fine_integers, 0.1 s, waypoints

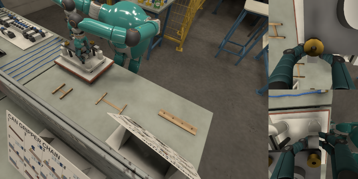R 337 -237 161, -1 -1 -100, -99 15 1, 15, tips 0 -15 145, 12 21 147, -12 13 146. L 474 -81 158, 1 0 -100, -99 16 -1, 13, tips 0 13 145, 12 -11 146, -12 -22 146. Base. Camera 1027 452 765, -59 -18 -79, -39 92 8
33729,-23684,16095,20380,-23786,19,1488,0,-1477,14474,1151,2109,14710,-1152,1331,14587,47356,-8111,15834,-20317,23834,-68,1270,0,1337,14457,1152,-1091,14581,-1152,-2196,14627,0,0,0

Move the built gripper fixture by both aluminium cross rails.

33554,-23466,16295,20488,-23761,86,24,0,986,13143,1151,-264,13718,-1152,-470,13728,47348,-7898,16009,-20471,23806,52,0,0,-1231,13003,1151,666,13665,-1152,-51,13818,3,-16,4
